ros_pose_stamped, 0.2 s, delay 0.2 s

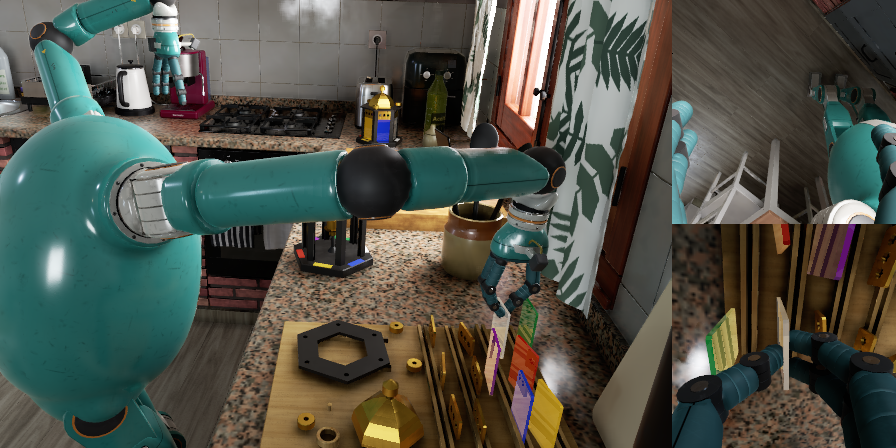R 480 -531 105, -7 4 -100, -87 49 8, 0, tips 0 -7 145, 12 9 146, -12 8 146. L 261 354 327, 0 0 -100, 0 -100 0, 126, tips 0 75 145, 12 -74 147, -12 -74 147. Base. Camera -215 -996 580, 54 74 -40, 81 -58 3
right_pose: {position: {x: 0.4797, y: -0.5311, z: 0.1047}, orientation: {x: 0.506, y: -0.862, z: -0.034, w: 0.021}}
right_gripper: {position: 0.0000}
right_thumb: {thumb_x: 0.0000, thumb_y: -0.0069, thumb_z: 0.1449}
right_index: {index_x: 0.0115, index_y: 0.0088, index_z: 0.1460}
right_middle: {middle_x: -0.0115, middle_y: 0.0077, middle_z: 0.1464}
left_pose: {position: {x: 0.2608, y: 0.3543, z: 0.3265}, orientation: {x: 1.000, y: 0.001, z: 0.000, w: 0.001}}
left_gripper: {position: 0.1261}
left_thumb: {thumb_x: 0.0000, thumb_y: 0.0751, thumb_z: 0.1454}
left_index: {index_x: 0.0115, index_y: -0.0741, index_z: 0.1465}
left_middle: {middle_x: -0.0115, middle_y: -0.0741, middle_z: 0.1465}
base: {forward: 0.0000, left: 0.0000, turn_left: 0.000}

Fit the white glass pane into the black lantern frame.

right_pose: {position: {x: 0.4829, y: -0.4867, z: 0.1628}, orientation: {x: 0.509, y: -0.860, z: -0.033, w: 0.020}}
right_thumb: {thumb_x: 0.0000, thumb_y: 0.0124, thumb_z: 0.1336}
right_index: {index_x: 0.0115, index_y: -0.0059, index_z: 0.1394}
right_middle: {middle_x: -0.0115, middle_y: -0.0092, middle_z: 0.1385}
left_pose: {position: {x: 0.2607, y: 0.3545, z: 0.3265}, orientation: {x: 1.000, y: 0.001, z: 0.000, w: 0.001}}
base: {forward: 0.0001, left: 0.0000, turn_left: 0.000}
